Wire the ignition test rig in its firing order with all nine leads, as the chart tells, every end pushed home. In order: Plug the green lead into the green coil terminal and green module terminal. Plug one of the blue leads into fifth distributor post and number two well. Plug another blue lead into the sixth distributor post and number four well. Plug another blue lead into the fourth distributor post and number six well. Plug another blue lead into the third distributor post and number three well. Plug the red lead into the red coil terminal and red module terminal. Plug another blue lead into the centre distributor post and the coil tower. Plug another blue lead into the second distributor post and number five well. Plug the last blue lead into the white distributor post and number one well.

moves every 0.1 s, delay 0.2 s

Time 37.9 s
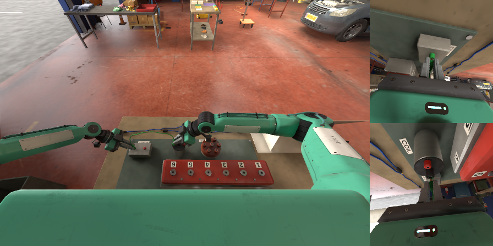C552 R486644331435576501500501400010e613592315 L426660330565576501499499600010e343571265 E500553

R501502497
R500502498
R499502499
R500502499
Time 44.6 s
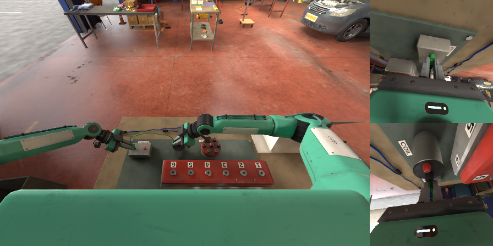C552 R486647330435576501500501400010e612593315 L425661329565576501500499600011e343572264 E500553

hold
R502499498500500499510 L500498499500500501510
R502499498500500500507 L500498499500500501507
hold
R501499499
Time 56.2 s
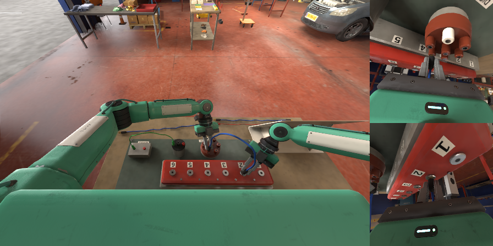C552 R566641291455577455571500430014e658561264 L530646321517577438596500527014e432591329 E500553

R498507498 L500508499
R498510498 L500509499
R498513498 L500513499
R498513498
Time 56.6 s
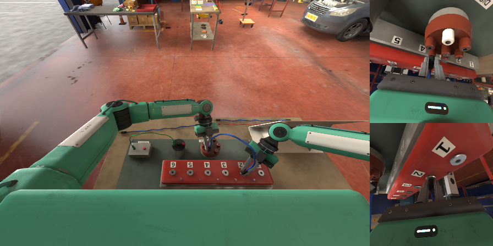C552 R566642291455577454572500430014e658562264 L530647322517577438596500527014e433592329 E500553

hold
L500513499
hold
R498512499 L500511499
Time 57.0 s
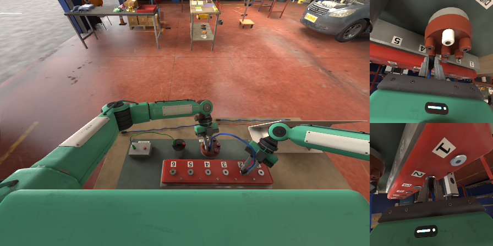C552 R567642292454576454572501430014e658562266 L530648322517576438596500527014e434593330 E500553

R499506499 L500505499
R499500499 L500499500
R499498499 L500498500
hold
L499497500
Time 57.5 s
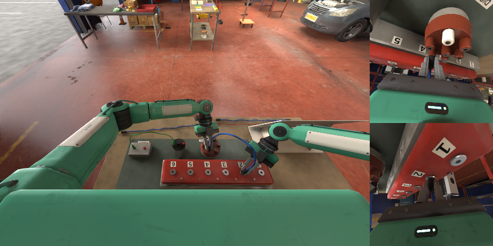C552 R566641291455576454572500430014e658562264 L530647322517577438596500527014e433592329 E500553

hold
R499498499500500499510 L499497500501500500510
R499498499500500499508 L499497500501500500508
L499498499
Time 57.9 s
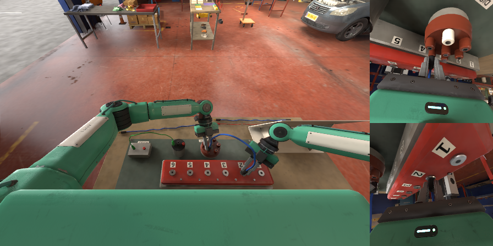C552 R566641290455577454572500430014e658562263 L529647321517577438596500527014e432592328 E500553

hold
R500498501 L499498500
R506488507501501499500 L496488509500499500500e500490504
R511479516502501498500 L491476517502498501500
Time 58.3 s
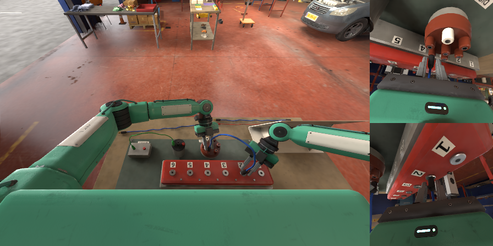C552 R566641291455577454572500430022e658562264 L530647321517577439596500527022e432592328 E500553

R505482527504502492500e497492513 L480471517508494503500
R495491537506503486500e490492535 L469474512514490505500
R487501538507504483500 L461482505517487507500
R485509534509506482500 L459488499518485509500
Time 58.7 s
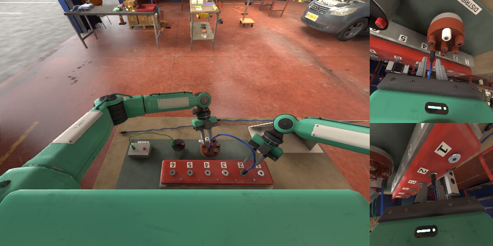C552 R569634298459581458570499428022e657559264 L525638327518581444595501531022e426584331 E500553

R490511527510507482500 L460493495517485510500
R496510521511508483500 L462495495516485511500
R500508515511508485500 L466498496515486511500e480476497
R501505510509507488500 L471500498512489510500e487480498
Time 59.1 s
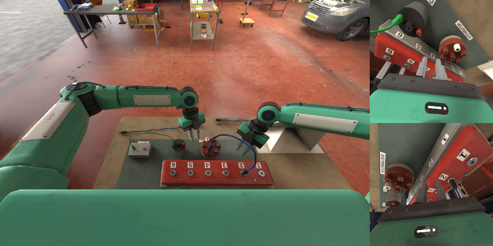C552 R564637313479593471562490422022e651557281 L509632327516595472586501551022e409571330 E500553

R501502506506504493500 L482500499507493506500
hold
L498500499
hold
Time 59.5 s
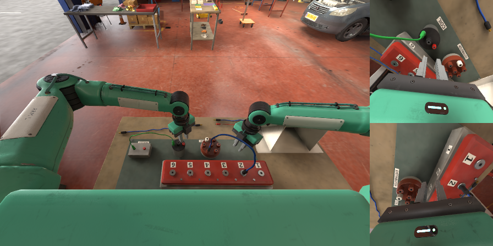C552 R565640319494599485552491415022e648557288 L497632327506599491575501566022e402564329 E500553

hold
hold
R499499498
R499500497
hold
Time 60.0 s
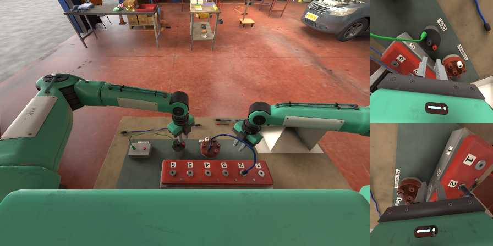C552 R565640319494599486552491415022e648557288 L497632327506599491575502566022e402564329 E500553

hold
hold
B498499500
B492494500
B483488500
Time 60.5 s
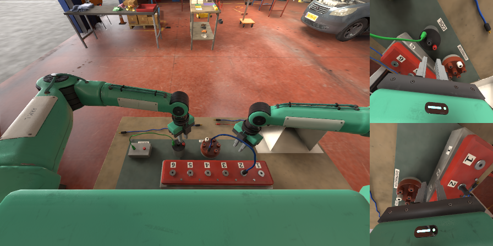C552 R565640319494599486552491415022e648557288 L497632327506599491575502566022e402564329 E500553

R501498496500500500500 B473482500
B465477499
B458472499
B453468500
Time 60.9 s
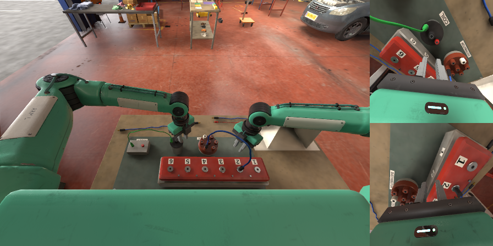C553 R565640318494599485552490415022e649557286 L497632326506599490575502566022e403563327 E500553

R500500500 B449466500
B447465500
B446464499
B447464499
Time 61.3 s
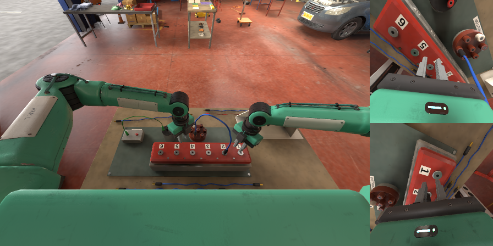C552 R565640318494599485552491415022e648557288 L497632326506599491575502566022e402564328 E500553

B448465500
B453468500
B459472499
B466477499
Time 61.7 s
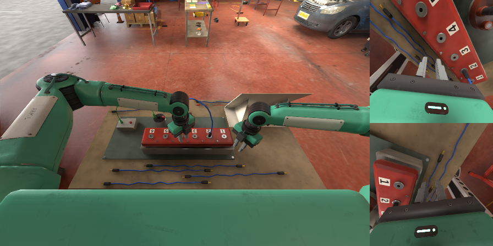C552 R565640319494599485552491415022e647557288 L497632327506599491575502566022e402564329 E500553

B474482500
B482488500
B491494500
hold
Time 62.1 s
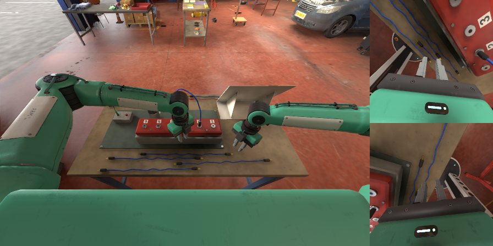C552 R564640320494599486552491415022e646557290 L496632327506599491575502566022e401564330 E500553

hold
hold
hold
hold
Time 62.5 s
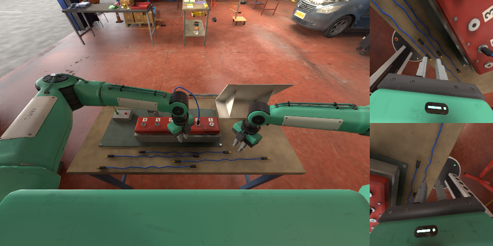C552 R564640319494599485552491415022e647557289 L496632327506599491575502566022e402564328 E500553

hold
hold
hold
hold
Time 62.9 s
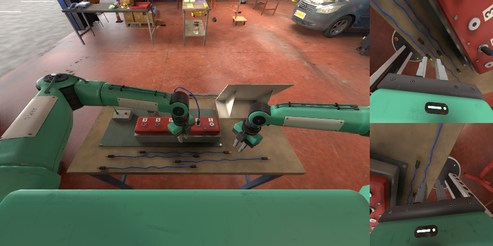C552 R565640319494599486552491415022e647557288 L497632327506599491575502566022e402564329 E500553

R500501501504503495500 L486501498505495504500
R502503503508506490500 L472503498510489509500
R501505503510508486500 L464505500512486512500
R501506503510509484500 L460509501512484513500
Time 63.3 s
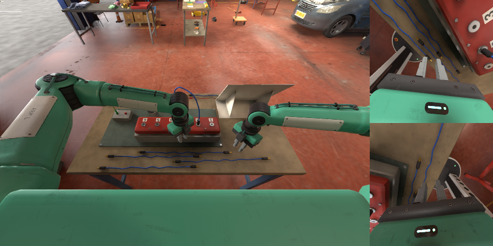C552 R565640319496599488550491414022e647557289 L494633326503600494573502568022e401563328 E500553

R499507503510509484500 L459512502512483514500
R497509502509509484500 L458514503512484516500
R495510502509509483500 L458516503511484516500e502501500
R494511503509509482522 L458518502510483516522e503502501
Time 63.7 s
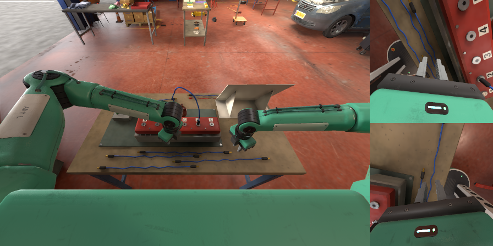C552 R566643321518598502537495407022e640558299 L478637327483598510554500584022e398560327 E500553

R492512505509510482500 L455519502509483517500e501508500
R492513506508510482500 L454520502509483517500e500513499
R493514508508511482500 L454520501509483517500e500512499
R494516509508511481500 L455522498508484518500
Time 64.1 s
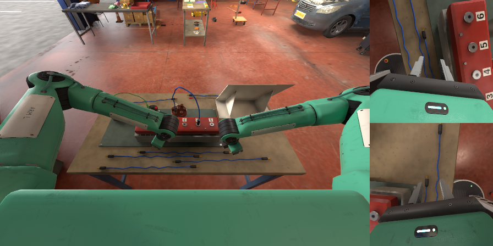C552 R563649323544589510522500402044e624563314 L459645328456588517531498595044e398562327 E500553

R496518509507510483500e457519520 L461522498506486516500
R498519507505509486500e461513516 L468523498504487513500
R502519504503507489500e469507512 L476522498503490510500
R504519502502505493500e479508507 L484519498502494507500
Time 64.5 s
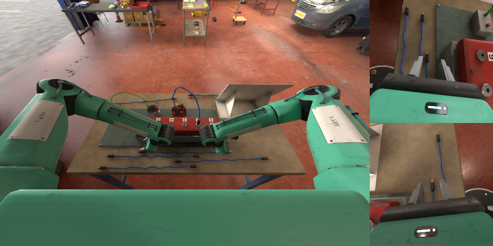C552 R561656327568573510507508401044e605572325 L440655328432572512509491599044e398568326 E500553

R503511501501502497500 L493511498501497504500
hold
hold
hold
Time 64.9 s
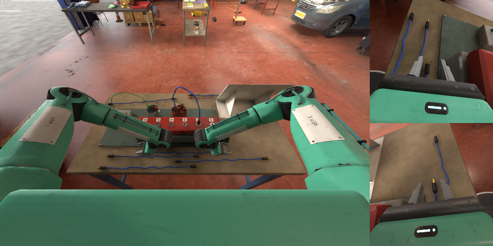C552 R562663329577564507500511401044e596575328 L432663328423564506499489599044e399575325 E500553

hold
hold
R501499499
R501499500 L501498499
hold
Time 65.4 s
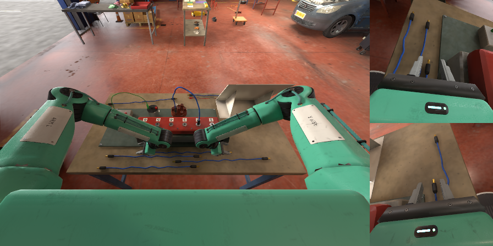C552 R562663329577564507500511401044e595575328 L432663328423563506499489599044e399575325 E500553

hold
hold
R503511499500500500477 L502512500500501500475
R504521498 L504523501
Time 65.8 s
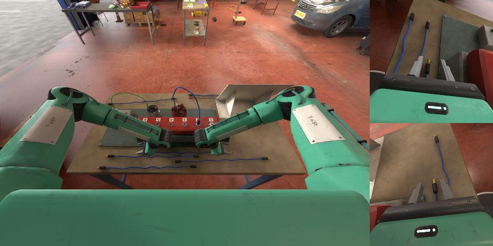C552 R562663329577564507500511401044e596575328 L432662328423563506499489599044e399575325 E500553

R503522498501500500500 L504522500500501500500
R501517500501500500500 L502517500
R500513499 L500513499
R500510499 L500511499
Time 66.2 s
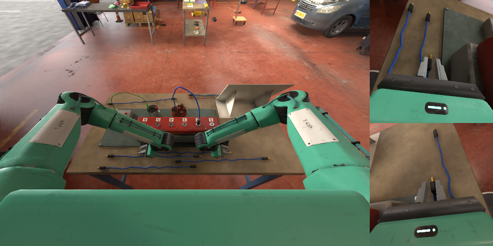C552 R563671329577564507500511401021e595579327 L433671328423563507500489599019e402580325 E500553

R500506500
L500502500
hold
R500501500500500500479 L500501500500500499481
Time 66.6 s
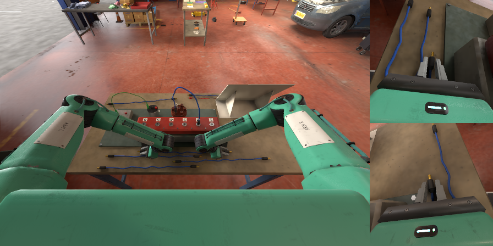C552 R563675329577563507500511401021e594582328 L433674329423563507500489599019e404583326 E500553

hold
R500501500501500501500
hold
hold
hold
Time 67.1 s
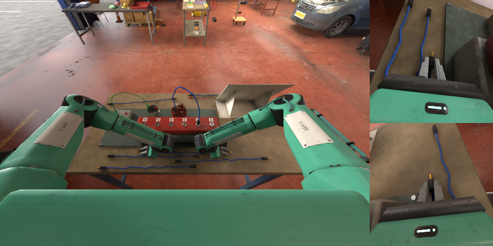C552 R563675329577563507500511401014e593582328 L433674329423563507500490599014e403583326 E500553

R500488499500499504500 L501488498500500496500
R499476498499498508500 L502475496500499492500
R499470493498497514500e530471494 L505469487501495486500e471476493
R499471489498496518500 L508471477501492482500
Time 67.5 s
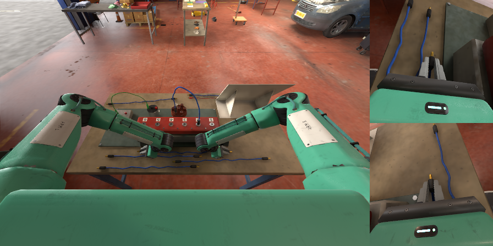C552 R563672329574567508501511401014e595580327 L434671328426567507500490599014e402581325 E500553

R498473490497495521500 L512474473502490480500
R498477493496495521500 L515478473504488480500
R497478502495496520500 L516480478505487481500
R496477511495497520500 L517479485505486481500
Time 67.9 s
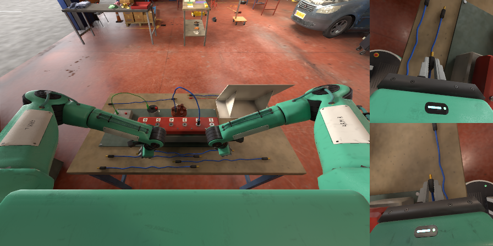C552 R562660326552585509505507400014e612568322 L438659319446584502484488598014e387573320 E500553

R494475522496497519500 L517478494505485482500
R492474531496498519500 L517477503506484483500
R488473540496499519500e514485488 L518476512507484483500e483489487
R485472547497499518500 L519475518508484484500
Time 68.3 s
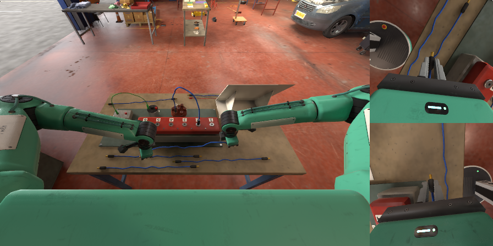C552 R560650333525597505509502400014e628560312 L446650315471596501460488591014e375571312 E500553

R481473551498499518500 L519475522509484485500
R478476553498500517500 L519476525510483485500
R472479553499499517500e483502516 L519478526510483487500
R466482553499499517500 L520480527511483488500
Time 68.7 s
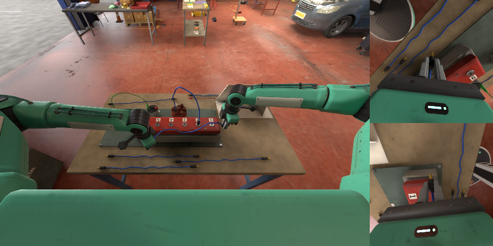C552 R553638354497600499510500401014e632556308 L454639323494599509436489576014e368567307 E500553

R459487551499498516500 L521483526512483488500
R454492545500497515500 L520486525512483490500
R448496540500497514500e456518528 L520488524511483491500
R445499534499497513500e452519526 L519490523511484492500
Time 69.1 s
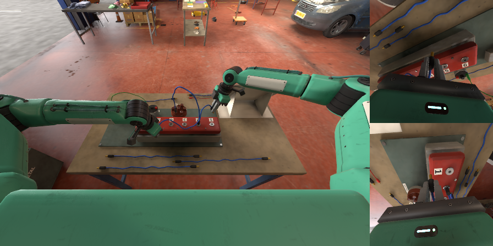C552 R537631377473596496513500401014e622558316 L463630335507596526416492554014e368567306 E500553

R440502528499496512500e448520524 L518492523512484493500
R437504522499496511500e446520520 L517495522512484493500
R435505515499496511500e444521517 L516498521511484494500
R437507509498496510500 L514500521511484495500
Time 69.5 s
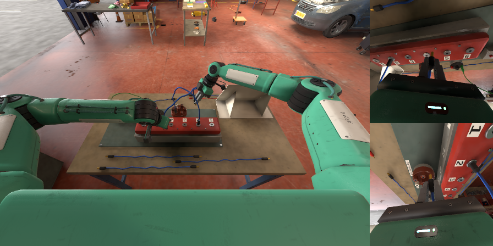C552 R512631392455589492519501402014e602566327 L471627346509589544405495530014e374570311 E500553

R445511505498496509500 L512504518510486496500e521512511
R455515502498497508500 L509508514509488498500
R469518499498498507500 L506514509507490499500
R481519497499499505500 L504517505506493499500
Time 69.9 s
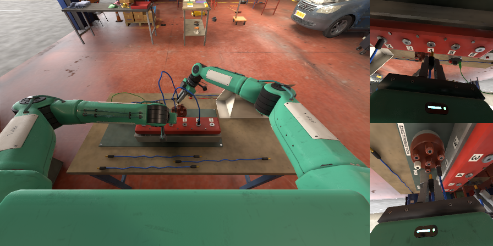C552 R487635397443581485525500403014e579575332 L477628356503581559400499507014e383576316 E500553

R492512496 L502510502
R498504496 L501502499501499500500
R501500498500499500500 L501499498
hold
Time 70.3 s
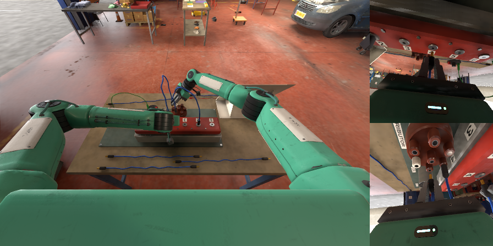C552 R479641397438577484526501404014e569582332 L478634358499576565400500498014e388582317 E500553

R500499498500500500500
hold
hold
hold
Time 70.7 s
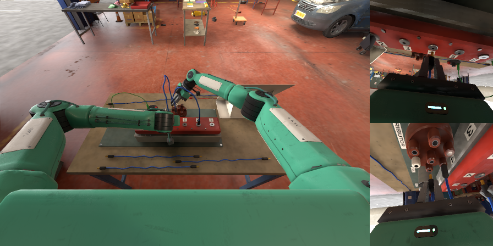C552 R479641397438577483527500404014e568582332 L478634358499576565400500498014e388582317 E500553

hold
hold
R502498498
hold
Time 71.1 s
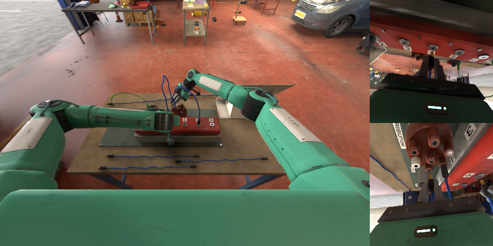C552 R479641397438577483527500404014e568582332 L478634358499576565400500498014e388582317 E500553

hold
hold
R501503499 L501503498
R502507500500501500500 L501508498501500500500
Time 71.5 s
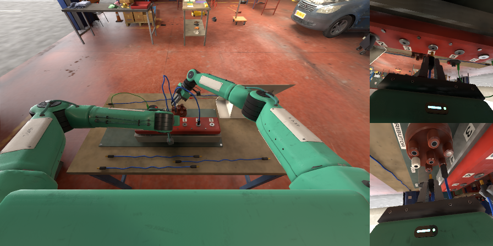C552 R480641397438577483527500404014e569582332 L478634358498576565400500498014e388582317 E500553

R502509500 L500510499
R501509499 L500509499
R500508498 L501507499e501500501
R501508498 L501507498e502500501
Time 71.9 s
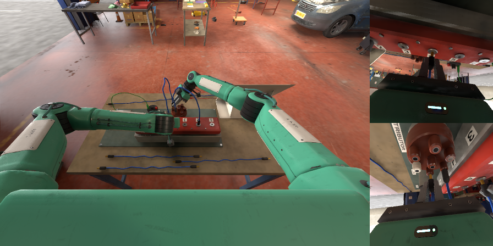C552 R480644397438577483526500404014e568583332 L478637358498576565400500498014e388584317 E500553

Le501502500
hold
hold
hold
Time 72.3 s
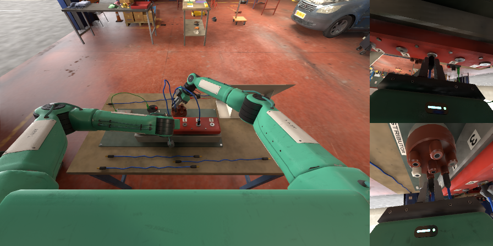C552 R480647397438577483526500404014e567585331 L478640358498576565400500498014e388584317 E500553

R500502498 L501503499
R500507498 L501507499
R500509498e490502499 L501509499
R500512498 L501512499
R500513498 L501512499
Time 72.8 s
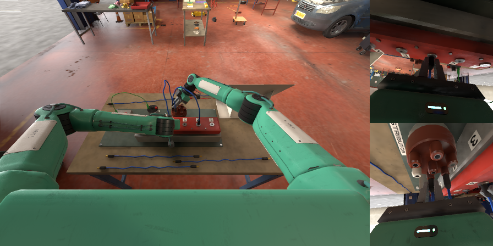C552 R480648398438576484526501404014e566586332 L478641359498575566400500498014e388585317 E500553

R500512498 L501512499
hold
hold
R500504498 L501505498
R501498498 L501499498
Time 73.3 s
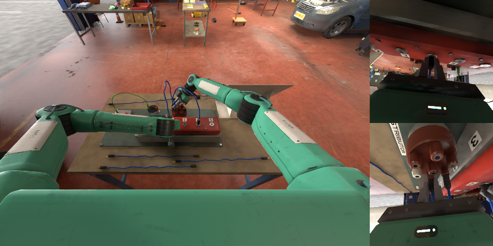C552 R480648399437576484526501404014e565586333 L478641360498574567400500498014e389586318 E500553

R501497498 L501497498
hold
hold
R501496498499500500510 L501497498500500500510
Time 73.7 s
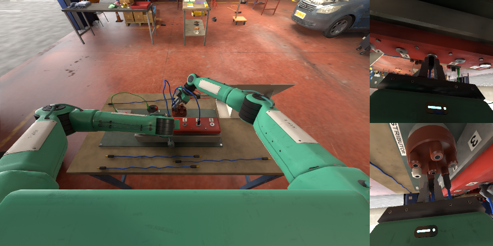C552 R480648397438577484526501404014e567585331 L478640358498576565400500498014e388585316 E500553

R501497498499500500508 L501497498500500500508
hold
R501499498
L500500499
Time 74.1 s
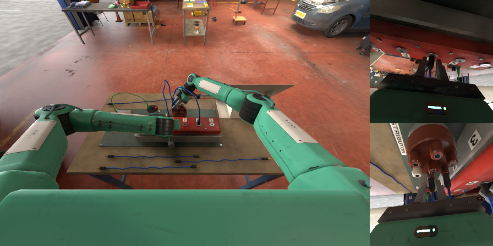C552 R480647397438577483526501404022e567585331 L478640358499576566400500498023e388585316 E500553

R507492500 L500493493
R517480502501500499500 L500482483499501501500e498491502
R529469500501501496500 L497478475496504501500e492485500
R538464495501502493500 L491482473491508502500
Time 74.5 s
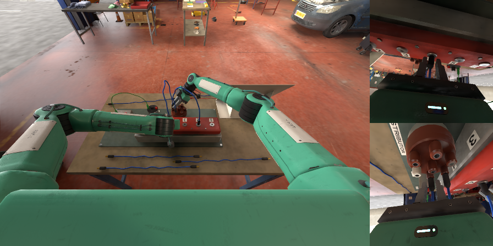C552 R481646397438577483526500404022e568584331 L478639357499576565400500498022e388585316 E500553

R544465488502502490500e543469499 L483491475487512503500
R547466481503503486500e547463495 L476500478484515505500
R545470475503504485500e544463492 L472507480483516506500
R544473471502504484500 L470510481483516507500
